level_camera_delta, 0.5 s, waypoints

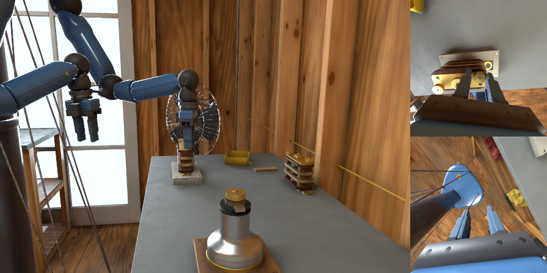R -374 193 941, 5 100 7, 95 -3 -31, 38. L -56 238 1046, 0 100 0, -15 0 -99, 33. Base. Camera 1227, 0 20 98, 100 0 0

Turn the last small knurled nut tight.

R500500500 L497479502499498499537 B500500500
